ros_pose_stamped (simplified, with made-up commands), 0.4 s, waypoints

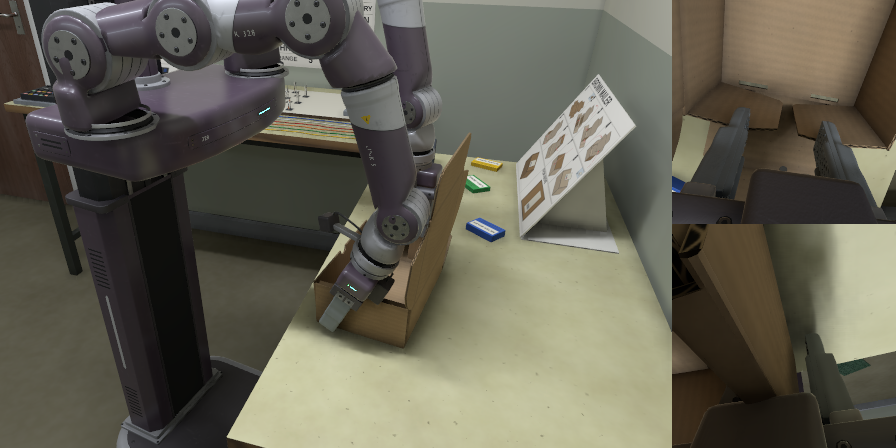R 386 -116 26, -43 -1 -90, 2 -100 0, 34. L 428 109 85, 2 1 -100, -100 -2 -2, 53. Base. Camera 659 -697 549, -37 79 -49, 90 43 1
right_pose: {position: {x: 0.3859, y: -0.1159, z: 0.0256}, orientation: {x: 0.975, y: 0.011, z: -0.221, w: 0.001}}
right_gripper: {position: 0.0341}
left_pose: {position: {x: 0.4280, y: 0.1085, z: 0.0851}, orientation: {x: -0.715, y: 0.699, z: -0.003, w: 0.009}}
left_gripper: {position: 0.0528}
base: {forward: 0.0000, left: 0.0000, turn_left: 0.000}

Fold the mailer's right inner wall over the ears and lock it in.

right_pose: {position: {x: 0.3845, y: -0.1218, z: 0.0173}, orientation: {x: 0.967, y: 0.024, z: -0.249, w: 0.051}}
left_pose: {position: {x: 0.4270, y: 0.1090, z: 0.0743}, orientation: {x: -0.715, y: 0.699, z: 0.000, w: 0.002}}
left_gripper: {position: 0.0540}
base: {forward: 0.0002, left: -0.0007, turn_left: -0.001}
